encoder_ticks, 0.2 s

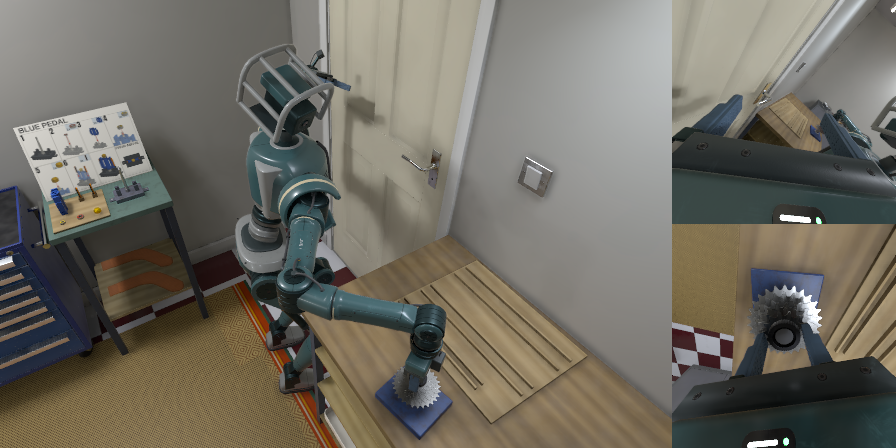R joints 81 114 -80 82 -87 92 -166, 191 -697 121, 0 -1 -100, 72 70 -1, 49. L joints 21 49 56 129 -59 89 23, 286 310 409, 60 -80 -7, -71 -57 42, 110. Torso joints 323. Base. Camera -132 -1157 1063, 20 73 -66, 96 -27 -1
2973,3340,1133,2978,1054,3094,164,49,2291,2606,2682,3516,1381,3057,2311,110,323,0,0,2048

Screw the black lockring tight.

2971,3340,1134,2978,1054,3093,187,9,2291,2606,2682,3516,1381,3057,2311,110,323,0,0,2048
